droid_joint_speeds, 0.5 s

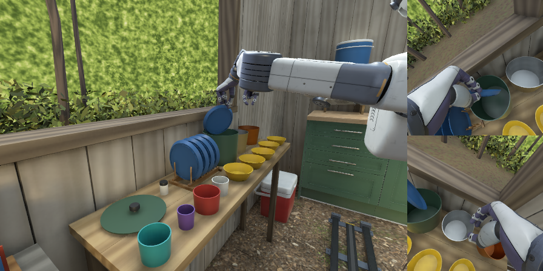R joints 77 52 -51 91 72 -80 37, 638 -281 285, 0 26 -97, 100 0 0, 20, tips 15 29 125, 24 65 126, 6 64 125, -10 40 67, -21 39 60. L joints 98 11 -82 74 67 -77 62, 660 -47 282, -1 -12 -99, -100 8 0, 0, tips 15 -41 124, 24 -52 126, 8 -53 126, -10 -43 56, -22 -42 51. Torso joints 656. Base. Camera 226 785 362, 55 -80 -24, -82 -57 0

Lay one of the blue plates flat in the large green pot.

[0.01, 0.00, 0.00, -0.01, 0.00, -0.01, 0.00, 0.79, 0.000, 0.000, 0.000, 0.000, 0.000, 0.000, 0.000, 0.000, 0.000, 0.000, 0.000, 0.000, 0.000, 0.000, 0.000, -0.26, 0.09, -0.09, 0.07, -0.12, 0.36, 0.13, 0.99, 0.003, 0.001, 0.000, 0.000, 0.002, -0.001, 0.000, 0.000, 0.000, 0.000, 0.000, 0.000, 0.000, 0.000, 0.000, -0.006, 0.000, 0.000, 0.000]
